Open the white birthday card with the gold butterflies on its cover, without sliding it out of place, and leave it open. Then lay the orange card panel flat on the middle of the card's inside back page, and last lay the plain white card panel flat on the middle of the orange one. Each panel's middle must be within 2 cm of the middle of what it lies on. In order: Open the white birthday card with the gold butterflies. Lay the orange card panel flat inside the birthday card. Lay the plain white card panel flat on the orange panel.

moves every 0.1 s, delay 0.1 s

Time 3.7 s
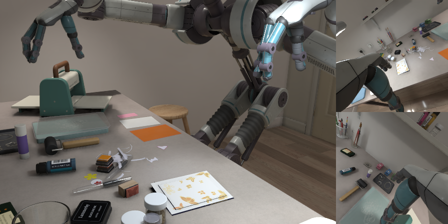C517 R413531488500600501419500441119t521486652i530630654m506630655e411492616 L558527420500600499580501560119t521513652i530370654m506370654e655548475

hold
R500499500 L500501500
R500496500e501498500 Le500500501
R500492500e501494500 Le501498503
R500489500e502491500 Le501497504
R501487500e502489501 L500501500e501497505
R501486500e502486501 Le501496506
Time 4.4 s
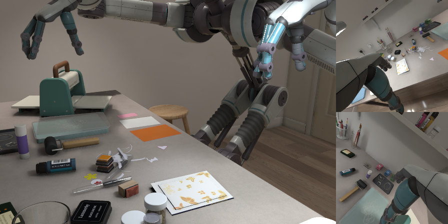C517 R412528488500600501419500441119t521486652i530630654m506630655e412489616 L558527420500600499580501560119t521513652i530370654m506370654e655547476

R500483500e503483501 Le502495507
R500481500e503482501 Le502495508
R500480500e503481501 Le501495508
R500480500e503481501 Le501494508
R500480500e503481501 Le501494509
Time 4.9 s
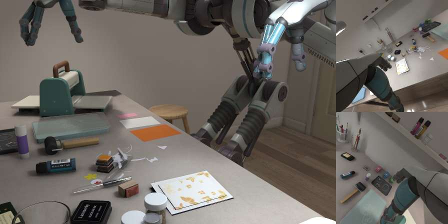C517 R413518488500600500419500441119t521486652i530630654m506630655e413480617 L558527420500600499580501560119t521513652i530370654m506370654e656544480

R500480500e503479501 L500501501e501493509
R500480500e503479501 Le501493509
R500482500e503481501 L500500500e501493508
R500484500e502483501 Le501493507
R499486500e502485501 L500500500e500495507
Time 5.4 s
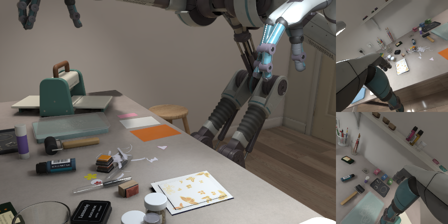C517 R413507488500600501420500441119t521486652i530630654m506630655e415469617 L558527420500600499580501560119t521513652i530370654m506370654e656541484

R499488500e502488501 Le500496506
R500491500e501491500 L500499500e500496504
R500495500e501494500 Le500497503
L500499500
hold
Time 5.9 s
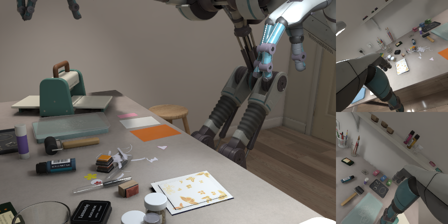C517 R413501488500600501419501441119t521486652i530630654m506630655e416463617 L558527420500600499580500560119t521513652i530370654m506370654e656538487

hold
hold
hold
Lt522489503i501491497m500496500
Lt559453496i503475488m500480496
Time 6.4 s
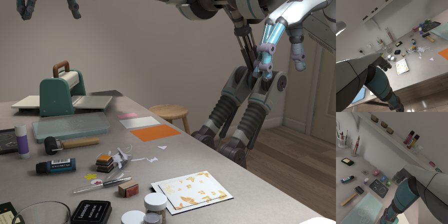C517 R412501488500600501419500441119t521486652i530630654m506630655e416463617 L558527420500600499580501560119t521513652i530370654m506370654e656538487

Lt572417475i505466479m500462488
Lt545395450i506462470m500453477
Lt495403444i505477479
Lt474439463m501485488
Lt481477486i501497496m501492492
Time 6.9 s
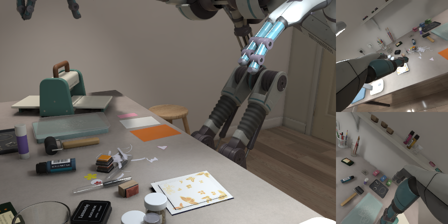C517 R412501488500600501419500441119t521486652i530630654m506630655e416463617 L558527420500600499580501560057t599399606i537326624m506319634e656538487

Lt487493499
Lt496498500m500496496
L498502501499500501500t497498499
L495505503497499503500
L490510506495498506500
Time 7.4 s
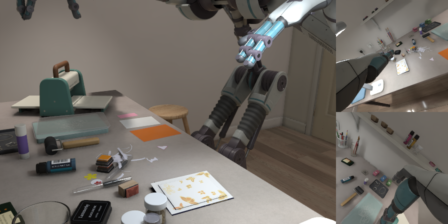C517 R412501488500600501419500441119t521486652i530630654m506630655e416463617 L558527420499600499580501560036t575373592i538323620m506311626e656539488

L484514508493497508500t497499500
L479519511491495511500
L475523513489494513500
L471527515489493513500
R500500500 L467528516490492512500
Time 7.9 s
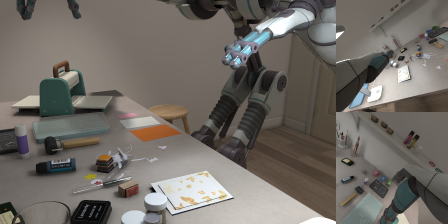C517 R412501488500600501419501441119t521486652i530630654m506630655e416463617 L548536424483597484573523564035t572372592i538323620m506311626e653556501

L463530518492490511500e471547544
L461531519494488510500e461547544
L459530519498486508500e452543538
L459528518502485505500e445536530
L462524516506485501500e442526518
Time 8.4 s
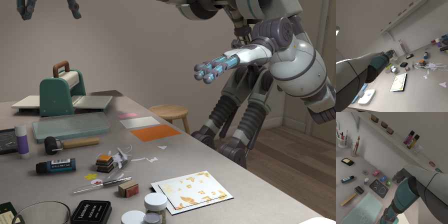C517 R413501488500600501419500441119t521486652i530630654m506630655e416463617 L528552433470590468552544573035t572372592i538323620m506311626e635581523

L467520514509486498500
L472516512511487497500
L475512510513488496500
L478510508513489495500
L481509507513489495500
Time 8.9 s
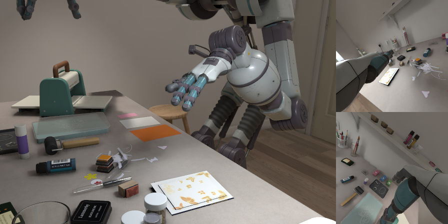C517 R412501488500600501419500441119t521486652i530630654m506630655e416463617 L511562441480595477531528591035t572372592i538323620m506311626e605590527

L482509507514489495500
L481508507514489495500
L481508506513489495500
L482509506513489495500
L482509507513489495500
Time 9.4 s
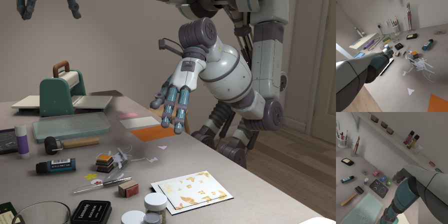C517 R412501488500600501419500441119t521486652i530630654m506630655e416463617 L501568445490600500511502599035t572372592i538323620m506311626e581588523

L482508506512490495500
L486508503510491496500e449495517
L490510501509493497500e440496534
L494515498507495497500e460496526
L499519492503496497500e487498509
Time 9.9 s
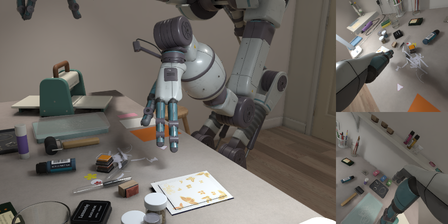C517 R413501487500600501420500441119t521486652i530630654m506630655e416463617 L493573448495598521492479597035t572372592i538323620m506311626e555585529

L503519489501498499500
R502500499 L504513491
L502506495
hold
hold
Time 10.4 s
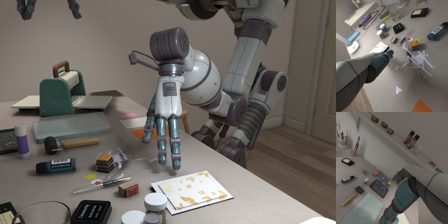C517 R413501488500600501419500441119t521486652i530630654m506630655e416463617 L494580444497597524488475596035t572372592i538323620m506311626e552585531

R500500500
hold
L501502500
L500504500
L500505500
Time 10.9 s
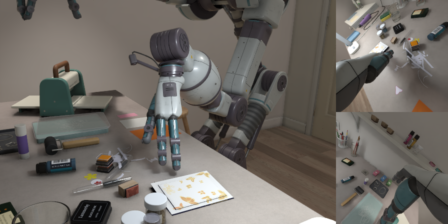C517 R413501488500600501420500441119t521486652i530630654m506630655e416463617 L494581444497597524488476596035t572372592i538323620m506311626e552585532

L500505500
L500505500
L500505500
L500505500
L500505500
